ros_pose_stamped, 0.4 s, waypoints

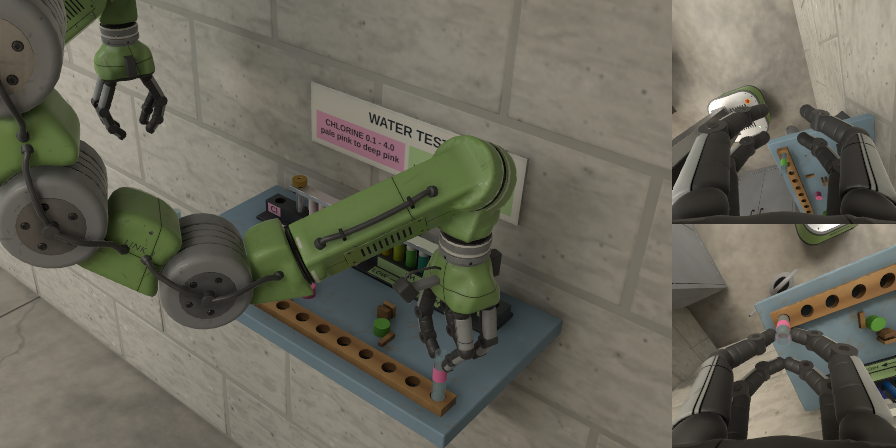R 452 -457 84, 0 0 -100, 34 94 0, 12, tips 19 -15 146, 18 14 146, -18 6 143, -18 -6 143. L 494 242 155, 0 0 -100, 94 -34 0, 34, tips 19 25 147, 18 -25 147, -18 -25 147, -18 25 147. Base. Camera -230 -861 770, 63 56 -54, 66 -75 1
right_pose: {position: {x: 0.4525, y: -0.4572, z: 0.0841}, orientation: {x: 0.171, y: 0.985, z: 0.001, w: 0.001}}
right_gripper: {position: 0.0124}
right_thumb: {thumb_x: 0.0185, thumb_y: -0.0147, thumb_z: 0.1460}
right_index: {index_x: 0.0184, index_y: 0.0137, index_z: 0.1461}
right_middle: {middle_x: -0.0184, middle_y: 0.0058, middle_z: 0.1434}
right_ring: {ring_x: -0.0184, ring_y: -0.0058, ring_z: 0.1435}
left_pose: {position: {x: 0.4942, y: 0.2425, z: 0.1551}, orientation: {x: -0.818, y: -0.575, z: 0.001, w: 0.001}}
left_gripper: {position: 0.0339}
left_thumb: {thumb_x: 0.0187, thumb_y: 0.0249, thumb_z: 0.1469}
left_index: {index_x: 0.0184, index_y: -0.0251, index_z: 0.1469}
left_middle: {middle_x: -0.0184, middle_y: -0.0248, middle_z: 0.1465}
left_ring: {ring_x: -0.0184, ring_y: 0.0247, ring_z: 0.1465}
base: {forward: 0.0000, left: 0.0000, turn_left: 0.000}

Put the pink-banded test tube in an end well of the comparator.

right_pose: {position: {x: 0.4661, y: -0.4192, z: 0.1013}, orientation: {x: 0.128, y: 0.992, z: 0.001, w: 0.001}}
right_gripper: {position: 0.0004}
right_thumb: {thumb_x: 0.0185, thumb_y: -0.0031, thumb_z: 0.1413}
right_index: {index_x: 0.0184, index_y: -0.0023, index_z: 0.1390}
right_middle: {middle_x: -0.0184, middle_y: -0.0032, middle_z: 0.1390}
right_ring: {ring_x: -0.0184, ring_y: 0.0032, ring_z: 0.1391}
left_pose: {position: {x: 0.4941, y: 0.2426, z: 0.1551}, orientation: {x: -0.818, y: -0.575, z: 0.001, w: 0.001}}
left_gripper: {position: 0.0337}
left_thumb: {thumb_x: 0.0188, thumb_y: 0.0254, thumb_z: 0.1467}
left_index: {index_x: 0.0184, index_y: -0.0254, index_z: 0.1471}
left_middle: {middle_x: -0.0184, middle_y: -0.0244, middle_z: 0.1466}
left_ring: {ring_x: -0.0184, ring_y: 0.0250, ring_z: 0.1466}
base: {forward: -0.0001, left: -0.0001, turn_left: 0.000}
